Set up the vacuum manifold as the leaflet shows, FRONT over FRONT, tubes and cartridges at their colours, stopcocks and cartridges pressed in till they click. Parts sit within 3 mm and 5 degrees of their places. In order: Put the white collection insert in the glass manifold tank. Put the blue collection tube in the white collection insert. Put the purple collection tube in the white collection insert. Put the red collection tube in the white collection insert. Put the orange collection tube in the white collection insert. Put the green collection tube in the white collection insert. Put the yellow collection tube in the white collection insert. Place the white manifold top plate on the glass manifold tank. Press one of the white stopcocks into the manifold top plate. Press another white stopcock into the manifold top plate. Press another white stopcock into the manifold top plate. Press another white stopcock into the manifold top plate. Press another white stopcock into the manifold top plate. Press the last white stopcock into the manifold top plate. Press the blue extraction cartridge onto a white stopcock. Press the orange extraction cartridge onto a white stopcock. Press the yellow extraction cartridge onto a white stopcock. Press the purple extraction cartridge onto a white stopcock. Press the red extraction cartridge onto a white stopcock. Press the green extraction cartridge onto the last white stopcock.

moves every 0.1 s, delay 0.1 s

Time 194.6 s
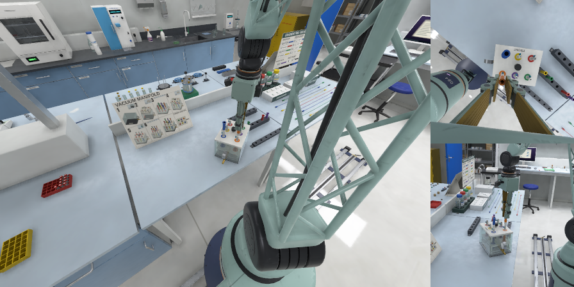C548 R536617389499600501540499592018e541444310 E467548

R500510500
R500510500
R500507499
R500507499
hold
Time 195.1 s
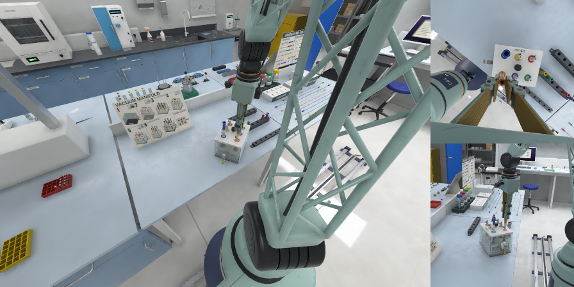C548 R536619389499600502540499592017e541444312 E467548

hold
hold
R500505499
R500503499
R500500499
R500498499
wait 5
R500500500
R500501500499500499512
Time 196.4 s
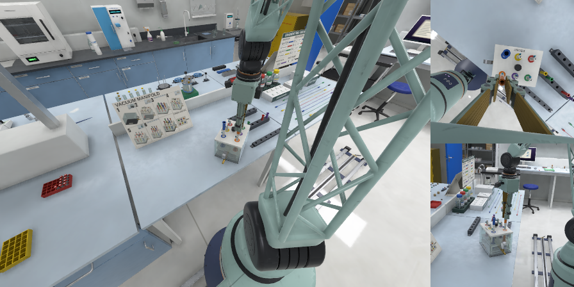C548 R536619389499600502540499592017e541444311 E467548

R500502500
R500501500500500500500
hold
R500499499
R500494500
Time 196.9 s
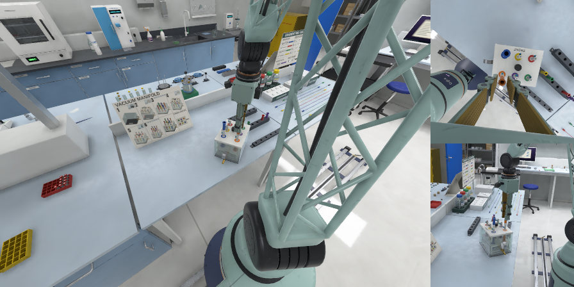C548 R536619389500600502540499592030e541444312 E467548

R500487500
R501478501
R501473505500500500505
R505479514
R508491525
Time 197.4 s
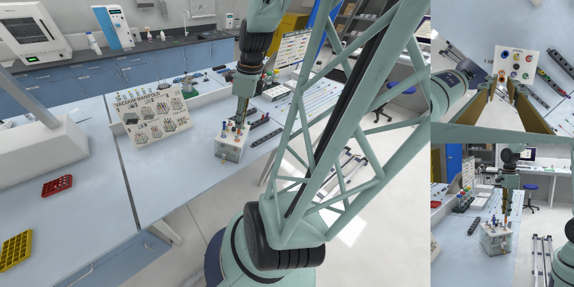C548 R536610390500600502540498592033e542443305 E467548

R513503539
R516508546
R518511551
R518511552500500499500
R518511552
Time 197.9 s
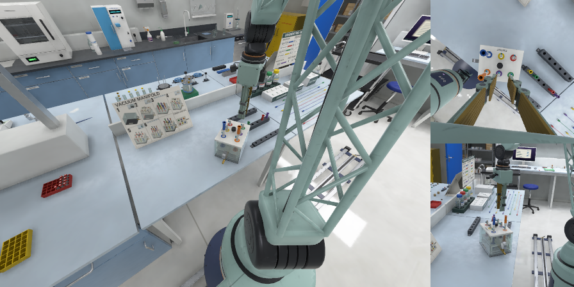C548 R543611411499600500540501592035e544449326 E467548

R518511552
R518511552
R517512551
R515517544
R513523535502500499500
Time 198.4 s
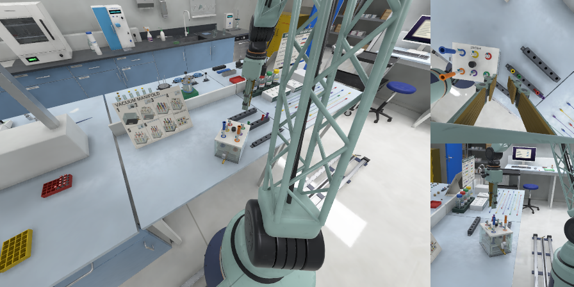C548 R551616434499600498540502592035e547457345 E467548

R508535522
R503546511
R501553503
R500554500
R500551499502500499500
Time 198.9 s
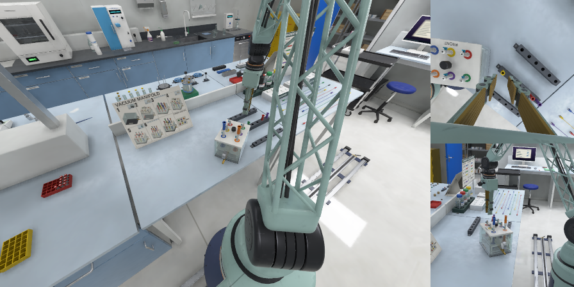C548 R555638445499600498540502592035e550469366 E467548

R500545500
R500532499
R500520499
R499508499
hold
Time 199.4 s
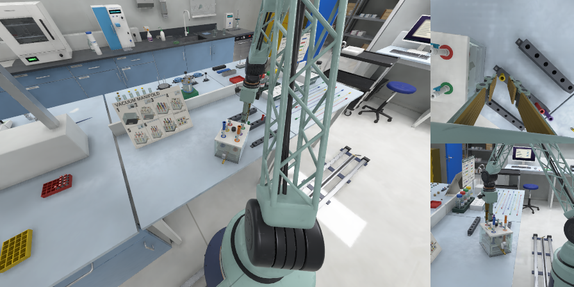C548 R555655445500600499540500592035e550476375 E467548

hold
hold
hold
R500504500
R500507500
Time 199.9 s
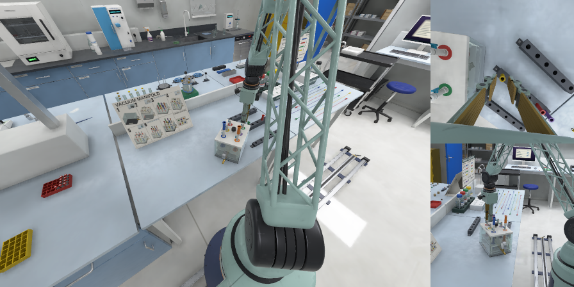C548 R555656445500600500540500592035e550476375 E467548

R500513500
R501515500
R501514501
R500510501
hold
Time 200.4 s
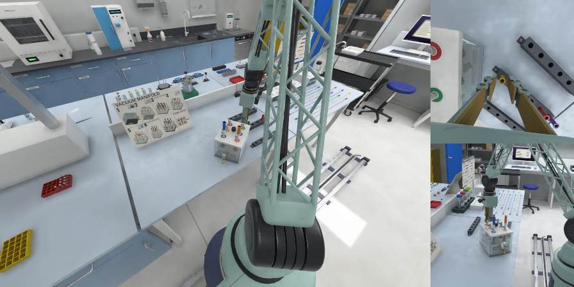C548 R555662445500600500540500592035e551480379 E467548

hold
hold
R500500500500500500465
hold
hold
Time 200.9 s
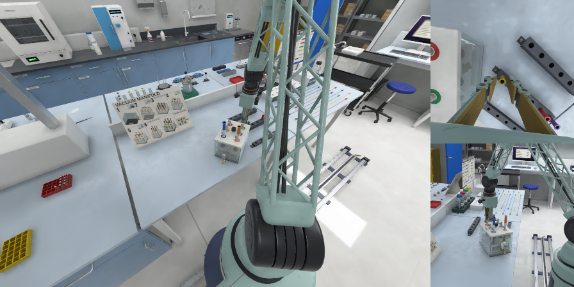C548 R555663445500600500540500592024e550480379 E467548

hold
hold
hold
R500499500
R500494500
R500485500
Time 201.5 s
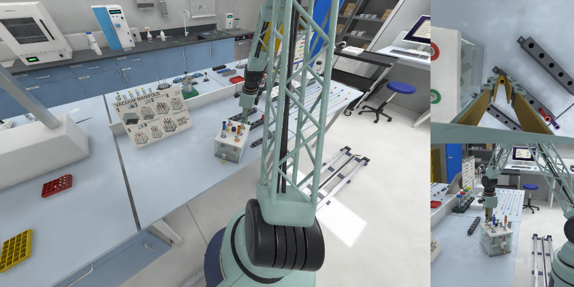C548 R555662445500600500540500592018e550479379 E467548

R500471500
R500459500
R500449499
R500445499
R498443498
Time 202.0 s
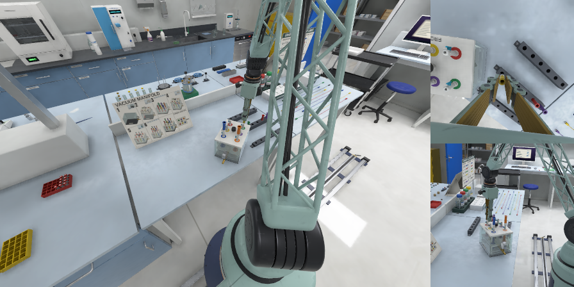C548 R555641444500600501540499592018e550468365 E467548

R495445495
R486454485
R477465475
R468474466
R464480461
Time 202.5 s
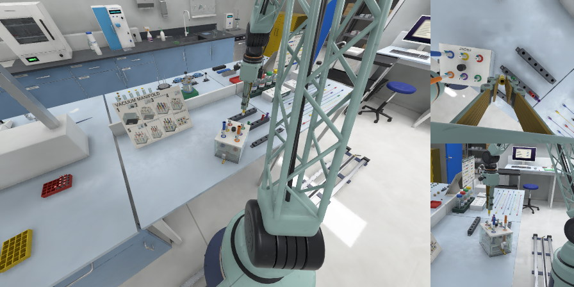C548 R546619435501600502540498592018e544457345 E467548

R462483458
R463483459
R464484460
R466486463
R473496471
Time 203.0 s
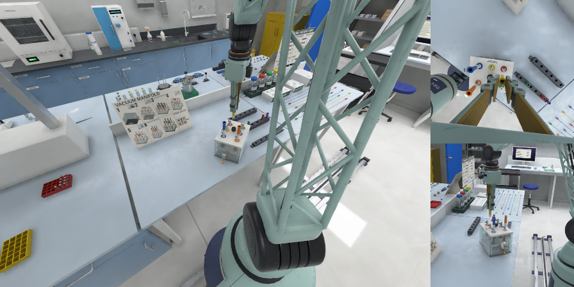C548 R528610415502600502540497592018e537448325 E467548

R481505479
R490513490
R496515496
R500510500
hold
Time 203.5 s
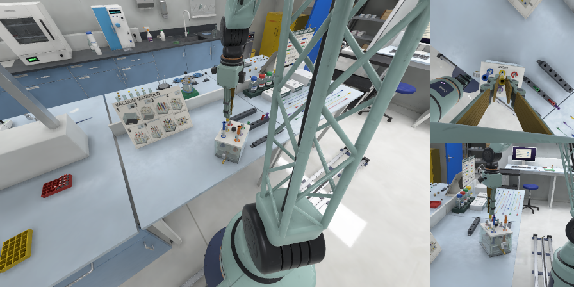C548 R523615409500600500540500592018e535449325 E467548

R500500499
hold
hold
hold
R500504500
R500508499501500501500
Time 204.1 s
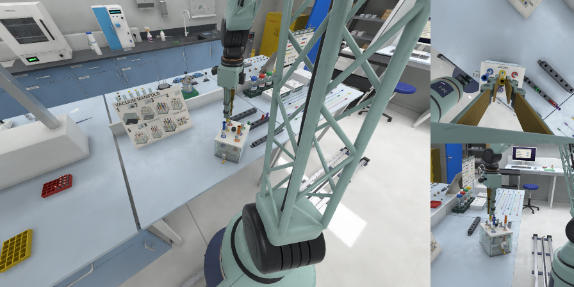C548 R523615409500600500540500592018e535449325 E467548

R501510500
R501509499
R500510500
R500512500
hold
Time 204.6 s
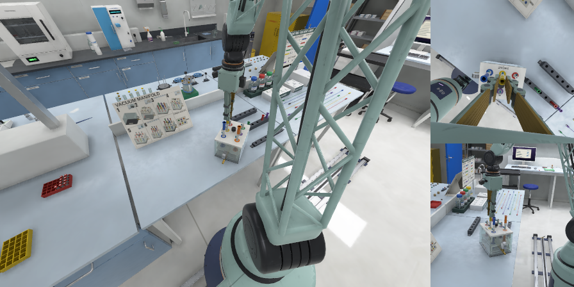C548 R523619409499600501540499592018e535449328 E467548

hold
hold
R500506500
hold
hold
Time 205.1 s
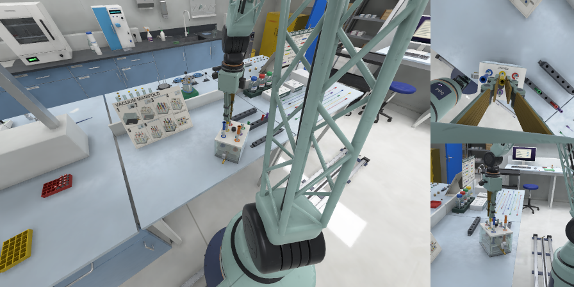C548 R523619409499600501540499592017e535449328 E467548

R500504500
R500502500
R500500500
R500498499
hold
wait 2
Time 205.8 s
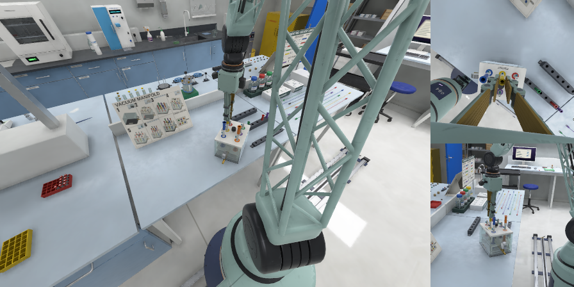C548 R523619409499600501540499592017e535449327 E467548

hold
hold
R500500500
R500501500499500500512
R500501500
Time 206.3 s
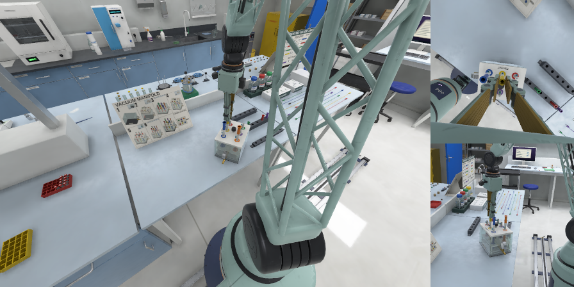C548 R523619409499600501540499592017e535449327 E467548

hold
hold
hold
hold
R500499500
R500494500
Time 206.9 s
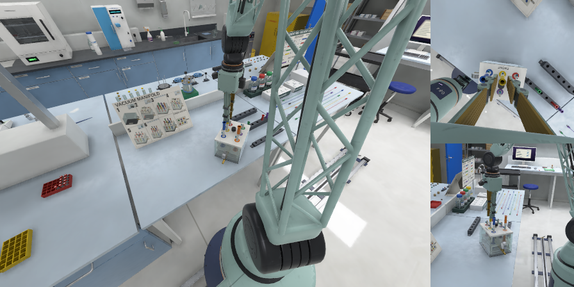C548 R523619409499600500540500592030e535450328 E467548

R500487500
R502477501
R505473504500500500505
R514480511
R523492520
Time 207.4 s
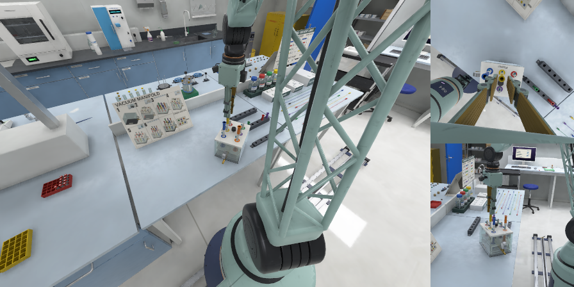C548 R524611410499600501540499592030e536447322 E467548

R534504528
R540509534
R544511536
R544511537
R544510536
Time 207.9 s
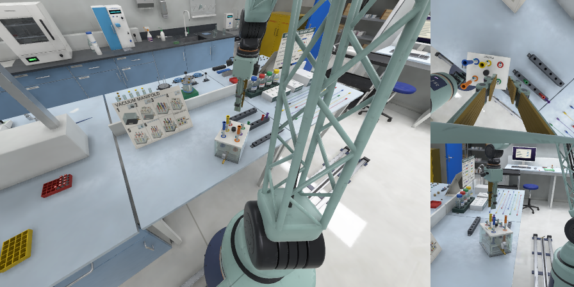C548 R543612426498600499540501592035e545453337 E467548

R544510536
R544511536
R544511537
R544511537
R544511536
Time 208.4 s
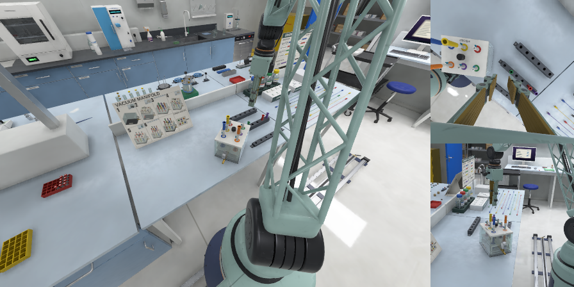C548 R565617444498600499540502592035e555462354 E467548

R544511536
R544511537
R544510537
R544510536
R544511536
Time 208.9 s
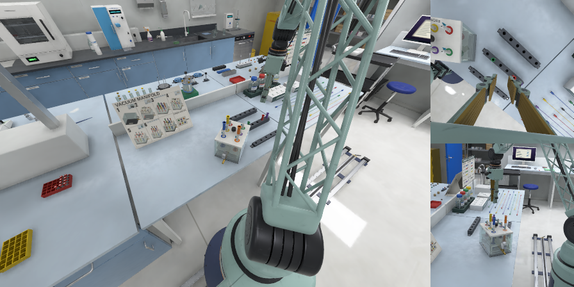C548 R587621463498600499540502592035e567474369 E467548

R542513535
R534520529
R525529521
R513542511502500497500
R505551504
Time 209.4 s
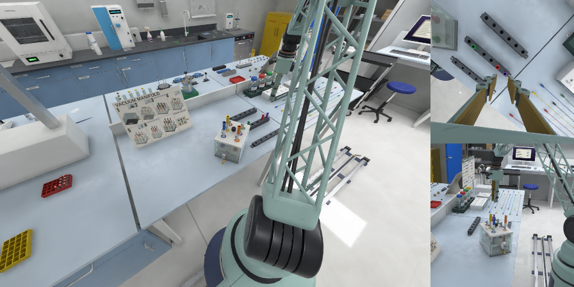C548 R605631477498600499540502592035e577487382 E467548

R500553501
R500548500
R499535500
R499522499
R500509500
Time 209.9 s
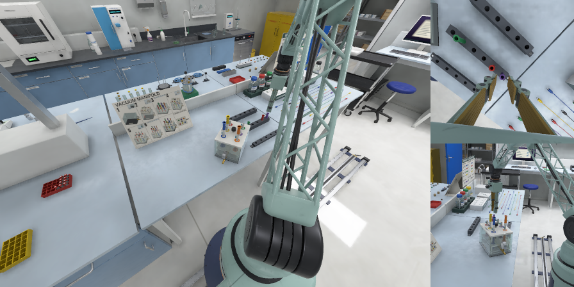C548 R605653477500600499540501592035e579495390 E467548

R500503500501500500500
hold
hold
hold
R500503500
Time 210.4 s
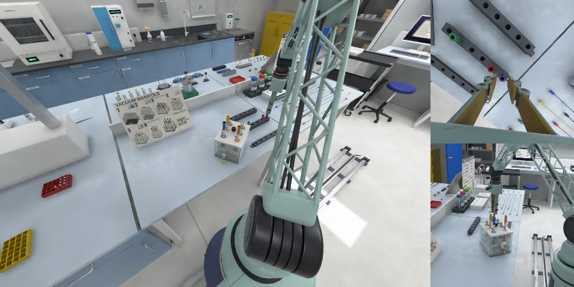C548 R605656478500600500540500592035e579496390 E467548

R500507500
R499513500
R499516500
R500514500
R500510500
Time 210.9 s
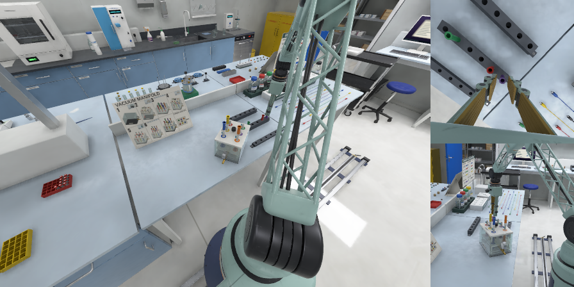C548 R605661477500600500540500592035e580499393 E467548

R500504500
hold
hold
R500500500500500500465
hold
hold
